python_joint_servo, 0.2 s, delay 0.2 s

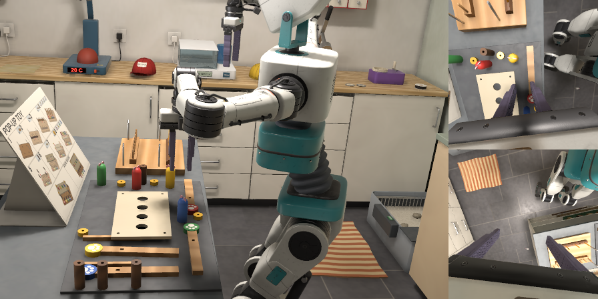R joints -9 118 35 107 -56 103 -148, 346 -371 312, 0 0 -100, 0 100 0, 128. L joints 94 68 -88 135 -85 93 2, 322 255 112, 1 0 -100, -90 -43 -1, 38. Torso joints 339. Base. Camera -131 1598 693, 22 -91 -35, -96 -26 7
right.servo_j([-0.158, 2.061, 0.606, 1.862, -0.970, 1.791, -2.591])
right.gripper.move(0.128)
left.servo_j([1.645, 1.190, -1.539, 2.354, -1.489, 1.622, 0.043])
left.gripper.move(0.038)
torso.move(0.339)
base.move(0.000, 0.000, 0.000)

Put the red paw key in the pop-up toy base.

right.servo_j([-0.158, 2.060, 0.606, 1.863, -0.971, 1.790, -2.591])
left.servo_j([1.648, 1.237, -1.550, 2.459, -1.480, 1.613, 0.035])
